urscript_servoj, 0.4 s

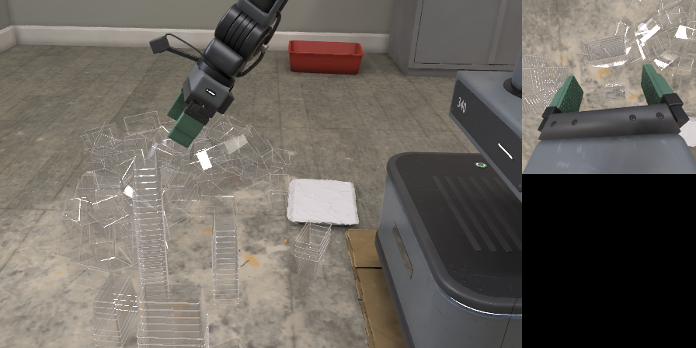R joints 15 55 94 93 15 -114, 631 -98 350, 56 11 -82, 18 -98 0, 94. Torso joints 54. Camera 491 752 681, 0 -90 -44, -100 -1 2
servoj([0.2643, 0.9589, 1.6362, 1.6209, 0.2658, -1.9827])
rq_move(0)
set_torso([0.054])

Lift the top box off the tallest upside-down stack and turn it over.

servoj([0.2515, 1.1044, 1.5286, 2.0888, 0.3693, -2.4423])
